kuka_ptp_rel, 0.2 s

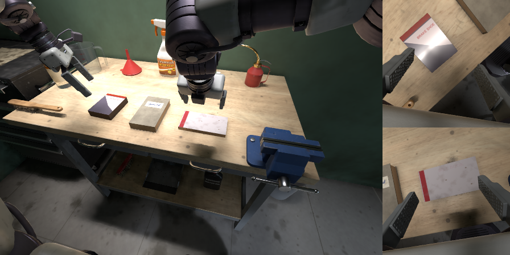R joints 130 -7 -109 93 -70 7 11, 556 80 1047, 53 -1 -85, -2 -100 0, 104. L joints -36 140 2 66 -33 65 67, 553 497 1054, 18 -29 -94, -84 -54 0, 104. Torso joints 639. Camera 135 22 1357, 69 16 -71, 23 -97 0

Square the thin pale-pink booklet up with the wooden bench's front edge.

R: PTP_REL {A1 2.03, A2 -0.19, A3 -1.21, A4 0.61, A5 1.70, A6 1.71, A7 0.79}
L: PTP_REL {A1 -0.07, A2 -0.03, A3 0.02, A4 -0.02, A5 0.03, A6 -0.03, A7 0.00}
